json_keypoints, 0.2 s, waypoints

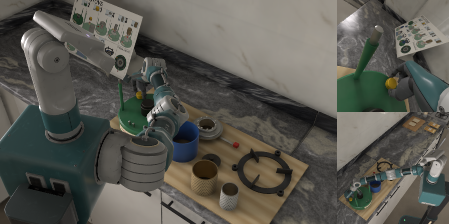R 724 79 89, 0 0 -100, 71 71 0, 14, tips 7 26 125, 22 64 125, 7 45 69, -10 42 62, -21 41 56. Base. Camera -463 -373 1150, 71 20 -68, 26 -96 0
{"arm": {"points": [723.7, 78.3, 209.3, 711.6, 66.7, 89.3, 735.4, 90.4, 89.4], "thumb": [7.4, 26.0, 124.7], "index": [22.2, 64.5, 125.3], "middle": [6.6, 44.7, 69.4], "ring": [-9.7, 42.1, 61.7], "little": [-21.0, 40.6, 56.0]}, "base": [0.0, 0.0, 0.000]}

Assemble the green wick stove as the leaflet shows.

{"arm": {"points": [724.2, 78.5, 210.7, 716.6, 71.5, 90.7, 730.7, 85.6, 90.7], "thumb": [17.2, 39.5, 121.7], "index": [16.4, 53.0, 122.3], "middle": [6.6, 44.7, 68.6], "ring": [-9.7, 42.0, 61.4], "little": [-21.0, 40.6, 55.6]}, "base": [-0.4, 0.4, 0.000]}
